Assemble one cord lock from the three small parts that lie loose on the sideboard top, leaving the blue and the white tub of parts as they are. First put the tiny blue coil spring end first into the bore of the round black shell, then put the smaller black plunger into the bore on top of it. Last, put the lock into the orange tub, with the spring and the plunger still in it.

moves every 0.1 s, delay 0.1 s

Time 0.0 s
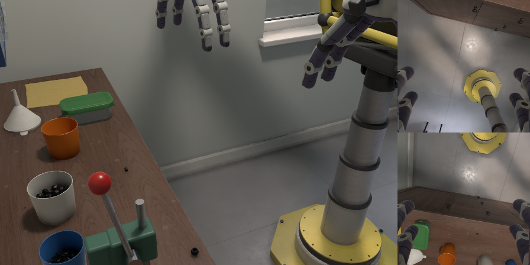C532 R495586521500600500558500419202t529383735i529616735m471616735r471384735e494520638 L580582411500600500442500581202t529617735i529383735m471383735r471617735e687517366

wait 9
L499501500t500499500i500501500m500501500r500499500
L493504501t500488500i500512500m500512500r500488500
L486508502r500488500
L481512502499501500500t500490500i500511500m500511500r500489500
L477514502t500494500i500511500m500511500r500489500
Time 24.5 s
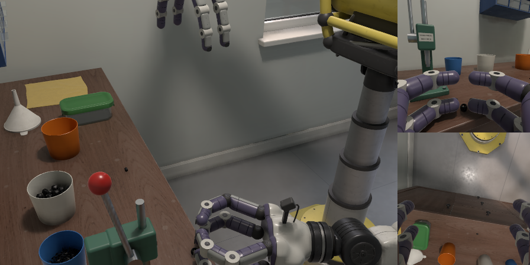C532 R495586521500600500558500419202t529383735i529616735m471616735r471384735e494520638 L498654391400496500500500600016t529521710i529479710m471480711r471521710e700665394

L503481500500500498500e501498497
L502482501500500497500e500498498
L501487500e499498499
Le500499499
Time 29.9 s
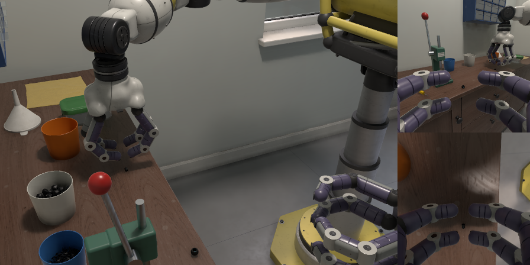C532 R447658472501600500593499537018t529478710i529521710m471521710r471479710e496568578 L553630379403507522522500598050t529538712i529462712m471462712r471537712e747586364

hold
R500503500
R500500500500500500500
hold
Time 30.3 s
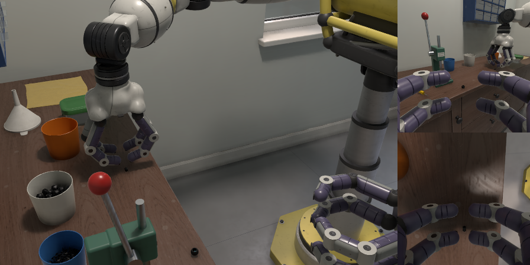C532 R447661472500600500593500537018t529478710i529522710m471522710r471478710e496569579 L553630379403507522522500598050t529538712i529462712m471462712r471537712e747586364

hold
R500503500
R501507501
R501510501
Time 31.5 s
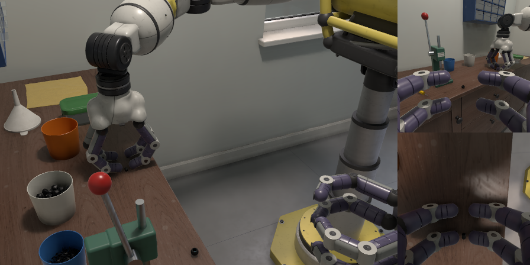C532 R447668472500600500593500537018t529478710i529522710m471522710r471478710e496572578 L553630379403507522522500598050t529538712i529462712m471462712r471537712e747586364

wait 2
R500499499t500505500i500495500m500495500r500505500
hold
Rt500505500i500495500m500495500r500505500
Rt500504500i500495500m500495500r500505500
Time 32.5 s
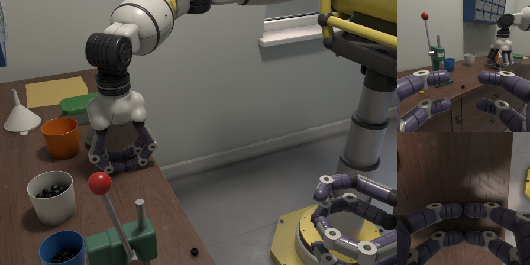C532 R447668472500600500593500537001t529486711i529513711m471513711r471487711e496572578 L553630379403507522522500598050t529538712i529462712m471462712r471537712e747586364

Rt500499500i500499500m500499499r500501499
Rt500500499i500498498m500496498r500504498
hold
Rt500503498i500495497m500494497r500506497
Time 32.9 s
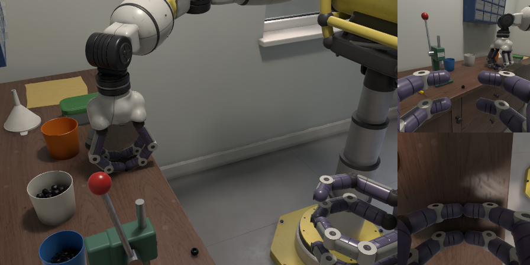C532 R447668472500600500593500537000t529487711i529511710m471513711r471487711e496572578 L553630379403507522522500598050t529538712i529462712m471462712r471537712e747586364

Rt500502498i500497498m500495497r500505497
Rt500501499i500498499m500496498r500504498
hold
R500499500500500501500
R501492500500501501500
R502484499500504500500
R505480498501511500500
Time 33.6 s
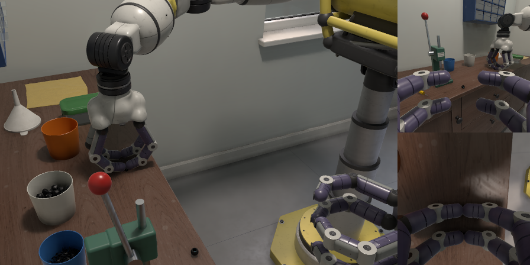C532 R447666472499600500593501536000t529488710i529510710m471513711r471487711e496570579 L553630379403507522522500598050t529538712i529462712m471462712r471537712e747586363

R508483496501519500500
R511489494502525500500
R512493493503528500500e508492486
R513496491503530500500t500500499i500499499
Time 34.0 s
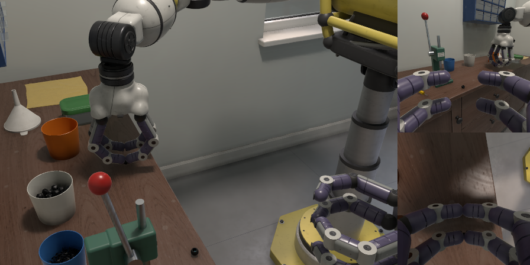C532 R450660471499600501599501513000t529487710i529510710m471513711r471487711e496568578 L553630379403507522522500598050t529538712i529462712m471462712r471537712e747586363

R513496491503530500500t500500499
R513496491502529499500t500501500
R512497490502529499500
R512498488502530499500e511499482
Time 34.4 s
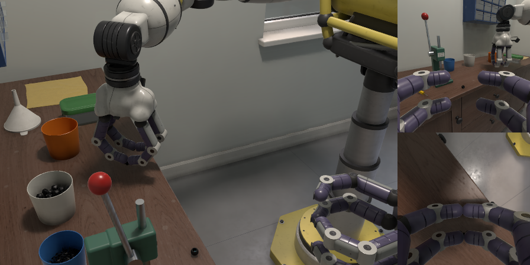C532 R456658467500600505595501470000t529487710i529510710m471513711r471487711e500566572 L553630379403507522522500598050t529538712i529462712m471462712r471537712e747586364

R512498488502529498500e512498479
R511497488502529498500 L500500500
R510497487502529498500
R509497486501529499500
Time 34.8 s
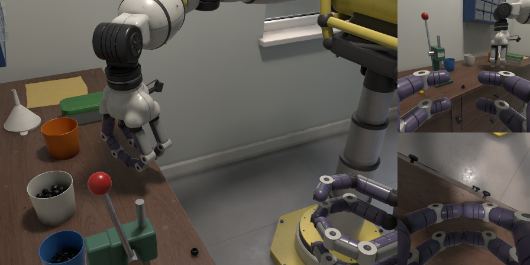C532 R461657463506600507574500432000t529487710i529510710m471513711r471487711e505566564 L553630379403507522522500598050t529538712i529462712m471462712r471537712e747586364

R510497486501529499500
R509498486501529499500
R508498485501529498500e512500484
R507498485500529498500
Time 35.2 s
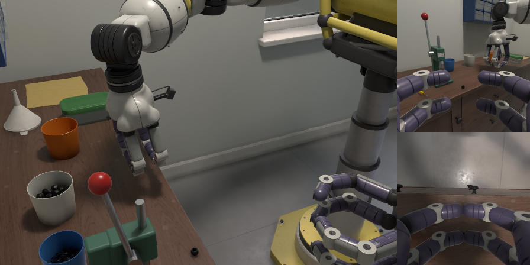C532 R465656457510599505539501408000t529487710i529510710m471513711r471487711e509568558 L553630379403507522522500598050t529538712i529462712m471462712r471537712e747586364

R506497485500529498500
R505498485500529498500
R504498484499529498500
R503497485499530499500
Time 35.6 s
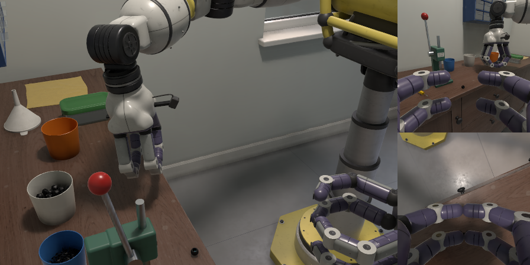C532 R468655451515599501497501400000t529487710i529510710m471513711r471487711e514569552 L553630379403507522522500598050t529538712i529462712m471462712r471537712e747586363

R503497486499529499500
R503497485498528498500e495496506 Le500499500
R502498483498529498500
R503497483497529497500
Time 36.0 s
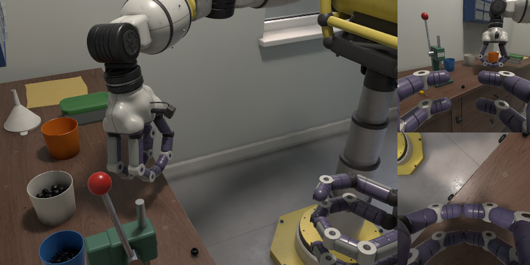C532 R469653444516598494455501411000t529487710i529510710m471513711r471487711e514568552 L553630379403507522522500598050t529538712i529462712m471462712r471537712e747586363

R506497479495529496500
R508497475493528495500
R510497472491527495500e484499521
R514496469489526494500
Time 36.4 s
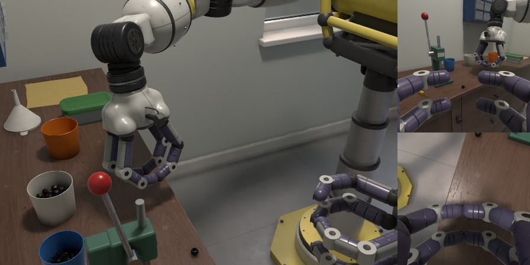C532 R471652435516597483423501437000t529487710i529510710m471513711r471487711e511568555 L553630379403507522522500598050t529538712i529462712m471462712r471537712e747586363

R516496468487523495500
R518496466486520495500
R519497467485517496500
R519497467485516496500e485505522
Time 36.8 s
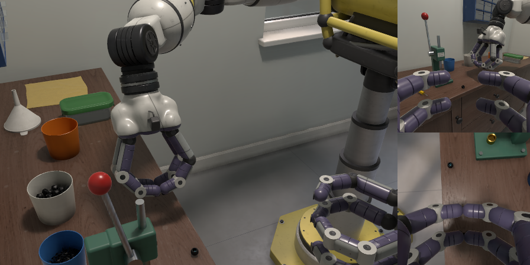C532 R478651421513592464405500467000t529487710i529510710m471513711r471487711e506569562 L553630379403507522522500598050t529538712i529462712m471462712r471537712e747586363

R519497468485516497500e488501520
R519496468484516498500e489500517
R520499470485515499500e492500514
R520498470484515500500e495492508
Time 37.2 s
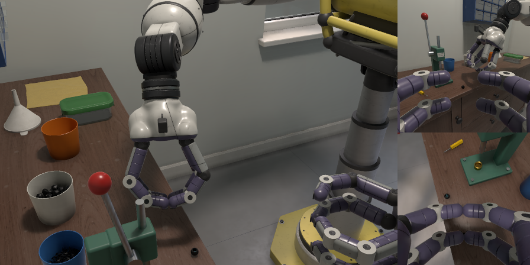C532 R485649407505584446400500491000t529487710i529510710m471513711r471487711e502569567 L553630380403507522522500598050t529538712i529462712m471462712r471537712e746586363

R520498472484514501500e498489504
R517498478485512502500e497495506
R514497482485509502500e496504506
R512500488486507503500e496514507 Le500501500
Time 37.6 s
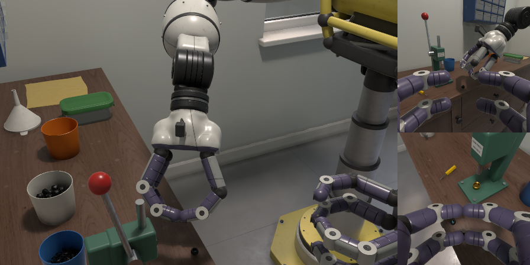C532 R492648394491572431401500513000t529487710i529510710m471513711r471487711e502565568 L553630379403507522522500598050t529538712i529462712m471462712r471537712e747585363

R512504488486506503500e495521506 L500502500
R509500490485505503500
R508501495485503504500e493553516
R505502498485502504500e494571522
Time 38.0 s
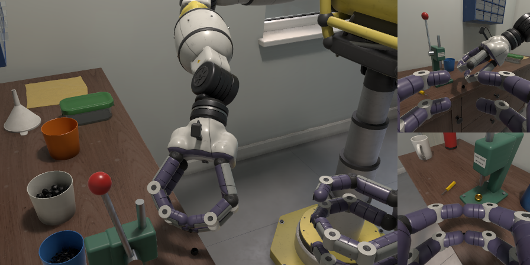C532 R496647389482557420403501522000t529487710i529510710m471513711r471487711e501572570 L553630379403507522522500598050t529538712i529462712m471462712r471537712e747586363

R504503498484502504500
R501503500483502505500
R502503502481501506500
R500505505481501506500
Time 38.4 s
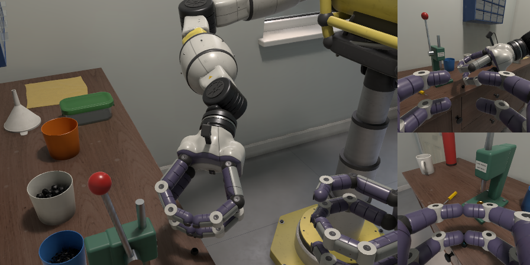C532 R498646387477540411403501525000t529487710i529510710m471513711r471487711e500597577 L553630379403507522522500598050t529538712i529462712m471462712r471537712e747585363

R500506505481500506500
R501505504482500506500e533586519
R501508504483500505500e541585515
R501509504485501504500e550584511
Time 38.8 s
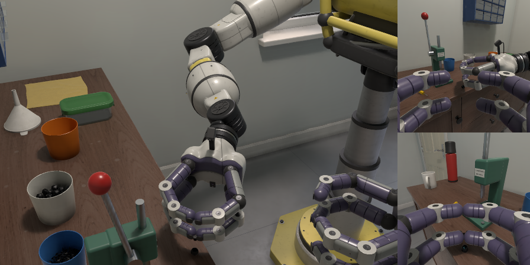C532 R498647389475519405403500525000t529487710i529510710m471513711r471487711e506626586 L553630379403507522522500598050t529538712i529462712m471462712r471537712e747585363

R499510504489501504500e548570507
Re534545503
Re520524500
Re512513499
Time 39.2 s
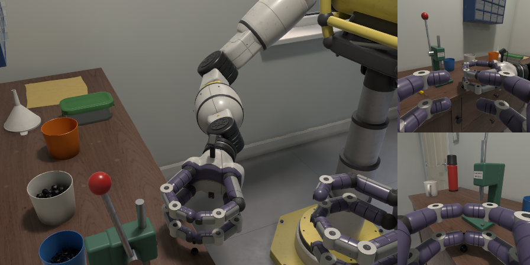C532 R498649390476505403403500524000t529487710i529510710m471513711r471487711e519647589 L553630379403507522522500598050t529538712i529462712m471462712r471537712e747585363

R500500500498501500500e508509499
Re505506500
hold
hold
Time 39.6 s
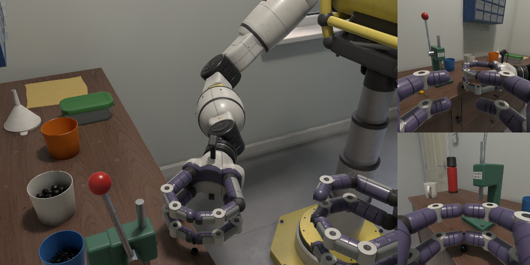C532 R498649390475504403403500525000t529487710i529510710m471513711r471487711e521650589 L553630379403507522522500598050t529538712i529462712m471462712r471537712e747586363

hold
hold
R501503500500501500500
R501505501
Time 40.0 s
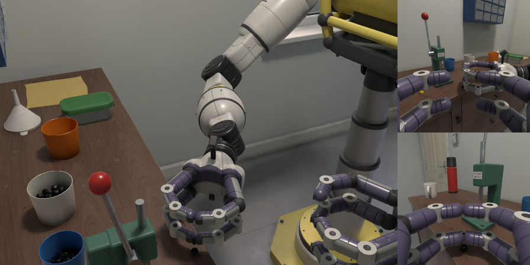C532 R498649390475503403403500525000t529487710i529510710m471513711r471487711e522651589 L553630379403507522522500598050t529538712i529462712m471462712r471537712e747586363

R501507501500501501500e512512500
R500507501e514514499
R501508500e513513499
R500507500e511512499
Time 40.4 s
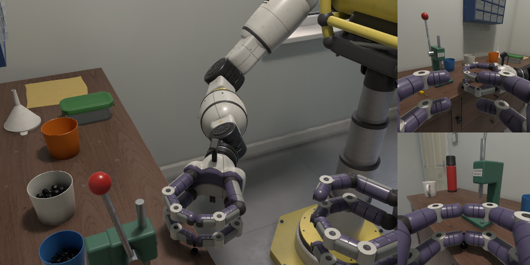C532 R498651390474503404403499526000t529487710i529510710m471513711r471487711e525654589 L553630379403507522522500598050t529538712i529462712m471462712r471537712e747585363

R499505500e510510499
R500504501
hold
hold
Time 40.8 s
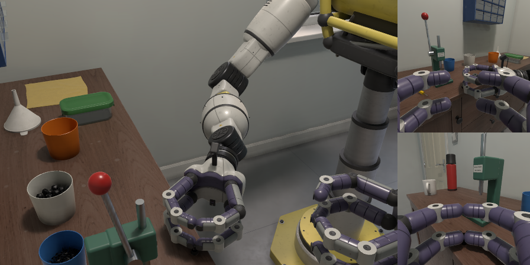C532 R498654390474503404404499526000t529487710i529510710m471513711r471487711e528658589 L553630379403507522522500598050t529538712i529462712m471462712r471537712e747586363

hold
R501501499
R500502500e508506498
R500502500
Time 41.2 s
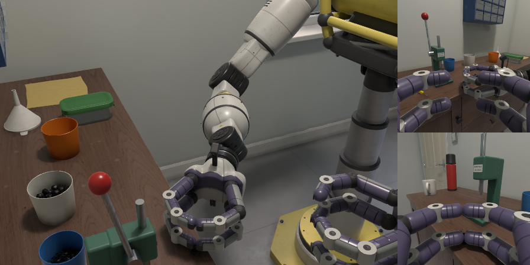C532 R498654390474503404404499526000t529487710i529510710m471513711r471487711e529658589 L553630379403507522522500598050t529538712i529462712m471462712r471537712e747586363

R500502500
hold
R500501500
hold
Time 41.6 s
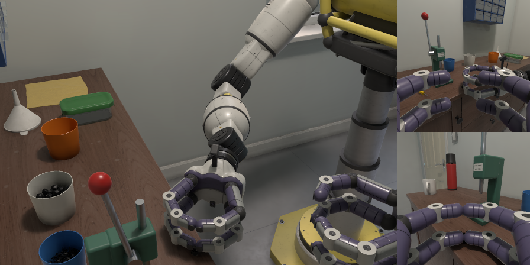C532 R498654390474503404404499526000t529487710i529510710m471513711r471487711e531660588 L553630379403507522522500598050t529538712i529462712m471462712r471537712e747585363

hold
hold
hold
hold
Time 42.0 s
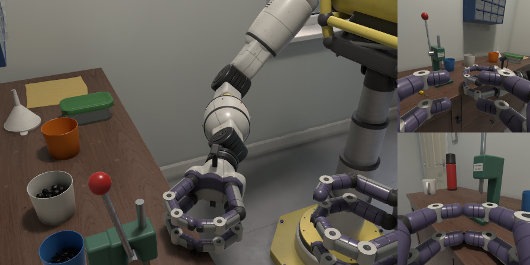C532 R498654390473503404404499527000t529487710i529510710m471513711r471487711e531660588 L553630379403507522522500598050t529538712i529462712m471462712r471537712e747585363

Rr500503498
Rt500498500i500502500m500500499r500500499
Rt500494500i500507500m500505499r500495499
Rt500491501i500511501m500509500r500491500
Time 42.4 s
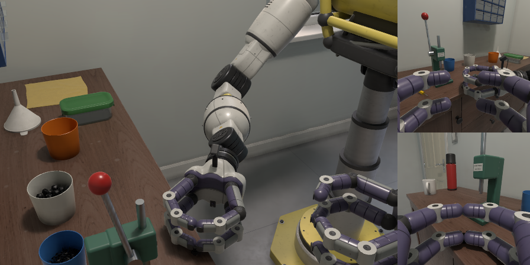C532 R498654390473503404404499527000t529486710i529511710m471513711r471487711e531660588 L553630379403507522522500598050t529538712i529462712m471462712r471537712e747585363

hold
hold
Rt500499500
hold
R500499500
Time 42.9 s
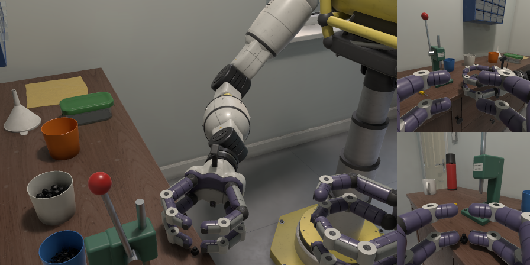C532 R498654390473503404404499527018t529478711i529522711m471521711r471478711e531660588 L553630379403507522522500598050t529538712i529462712m471462712r471537712e747585363

R500495500500500499500
R500490500
R503487497
R506487495
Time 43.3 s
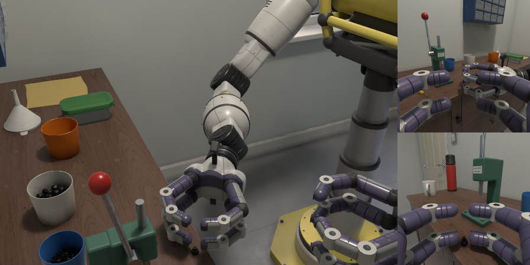C532 R498652390473503404404500527018t529478711i529522711m471521711r471478711e530659588 L553630379403507522522500598050t529538712i529462712m471462712r471537712e747585363

R509491492
R510496492
R509499493
R506500495
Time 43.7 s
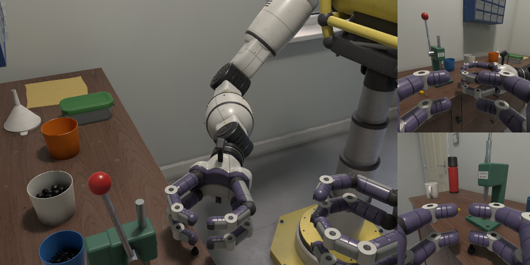C532 R502649387474503404404500527018t529478711i529522711m471521711r471478711e530657586 L553630379403507522522500598050t529538712i529462712m471462712r471537712e747585363

R503500497
hold
hold
R500500500
hold
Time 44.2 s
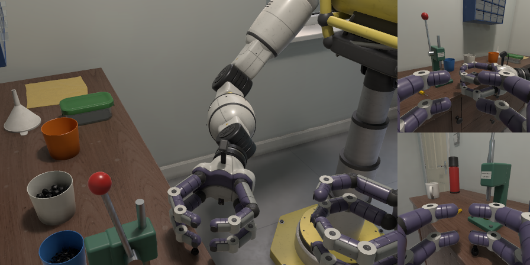C532 R503649386473503404404500527018t529478711i529522711m471521711r471478711e532658584 L553630379403507522522500598050t529538712i529462712m471462712r471537712e747585363

R500502500
R501505500
R501507500
R500507499
R500507499
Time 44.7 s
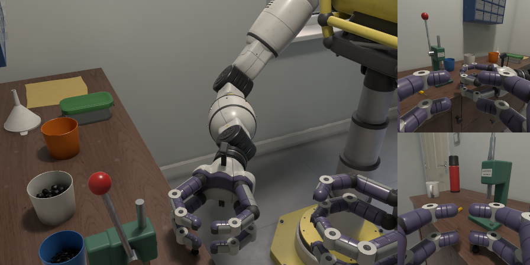C532 R503651386474503404404500527018t529478711i529522711m471521711r471478711e533659584 L553630379403507522522500598050t529538712i529462712m471462712r471537712e747585363

R500507500
R500507501
R499509501
R499510500
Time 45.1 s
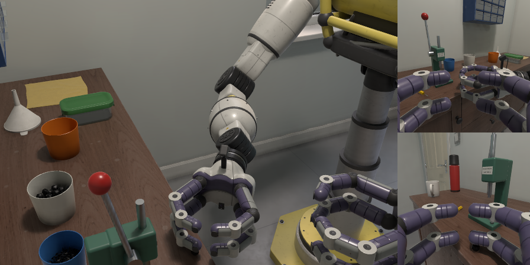C532 R504652386474503404404500526018t529478711i529522711m471522711r471478711e534660584 L553630379403507522522500598050t529538712i529462712m471462712r471537712e747585363

R499511500
Rm500500499
hold
hold
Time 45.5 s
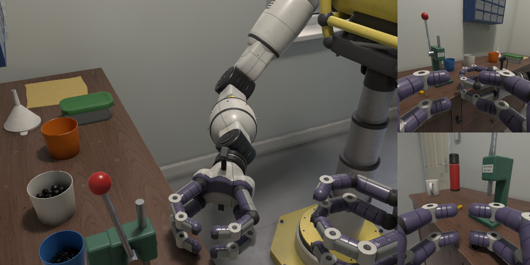C532 R503654386474503404404499526018t529478711i529522711m471522710r471478711e534660584 L553630379403507522522500598050t529538712i529462712m471462712r471537712e747585363

hold
hold
R500508501
hold
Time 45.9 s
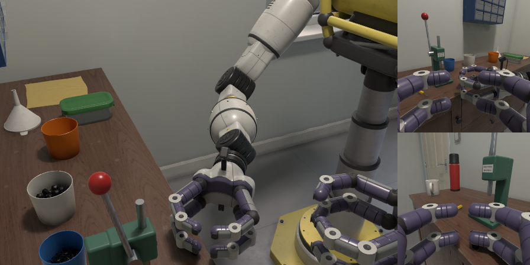C532 R503653386474503404404499526018t529478711i529522711m471522710r471478711e535660584 L553630379403507522522500598050t529538712i529462712m471462712r471537712e747585363

R499509501
R499509501
R499509501
hold
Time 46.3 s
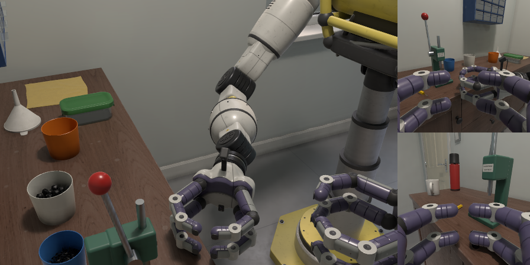C532 R504654386474503404404499526018t529478711i529522711m471522710r471478711e535661584 L553630379403507522522500598050t529538712i529462712m471462712r471537712e747585363

hold
Rm500500501
hold
hold
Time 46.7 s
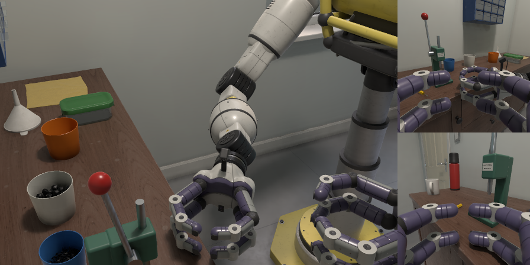C532 R503655386474503404404499526018t529478711i529522711m471521710r471478711e535661584 L553630379403507522522500598050t529538712i529462712m471462712r471537712e747585363

hold
hold
R499505500
R500498500m500501502
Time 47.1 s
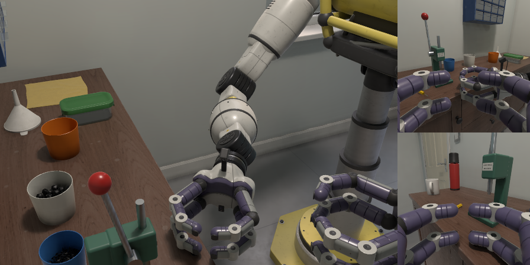C532 R503655386473503404404499527018t529478711i529522711m471521710r471478711e535661584 L553630379403507522522500598050t529538712i529462712m471462712r471537712e747585363

R500491499
R500485499m500501501e492493499
R500483500500501500500t500495500i500505500m500505500r500495500e489490499
R499488500504503499500m500505499e486485497
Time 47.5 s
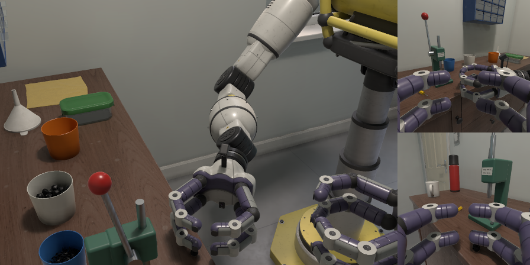C532 R503651386473503404404500527018t529478711i529522711m471522712r471478711e534660584 L553630379403507522522500598050t529538712i529462712m471462712r471537712e747586363

R498494500509506497500e485480492
R498495499512509495500e484475485
R497496500515511494500
R496495500518514492500
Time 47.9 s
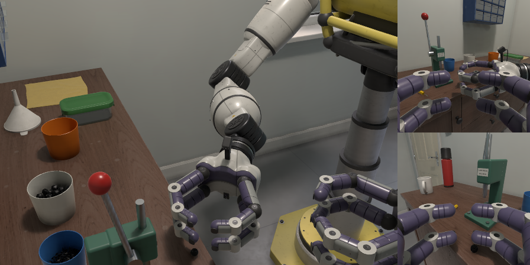C532 R502648386464516408407500536028t529473711i529526711m471527711r471473711e529653581 L553630379403507522522500598050t529538712i529462712m471462712r471537712e746585363

R495496500520515491500
R496495500520516489500
R494496501520516488500e508461451
R494497501518515487500e511460451
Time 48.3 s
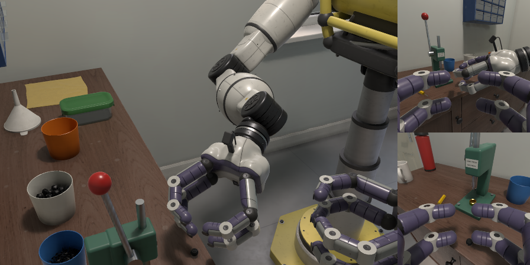C532 R499648387451542424416501554028t529473711i529527711m471527711r471473711e528642568 L553630379403507522522500598050t529538712i529462712m471462712r471537712e747586363

R494500501516514488500e515463455
R494503499514512489500e517467460
R494507498511510491500
R493511497507507495500
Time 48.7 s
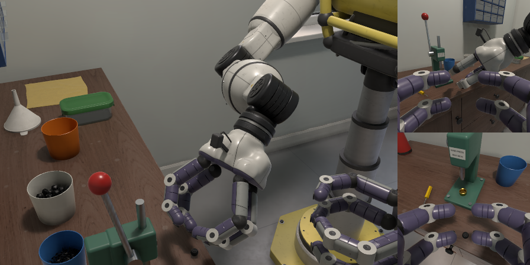C532 R496650388448564443427501568028t529473711i529527711m471527711r471473711e533628551 L553630379403507522522500598050t529538712i529462712m471462712r471537712e746585363

R493513496504504498500
R495509497
R498503498
hold
